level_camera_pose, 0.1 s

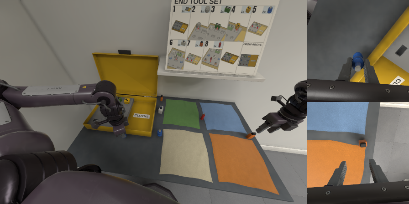R 569 474 265, 0 100 0, 100 0 1, 50. L -168 517 274, 0 100 0, -36 0 93, 25. Base. Head 22 45. Camera 607, 0 71 71, 100 0 0
R642618316500600500600500501050 L458629318500600500464500593025 B500500500 E500500

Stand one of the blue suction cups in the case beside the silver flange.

L457625326500600500464500593023
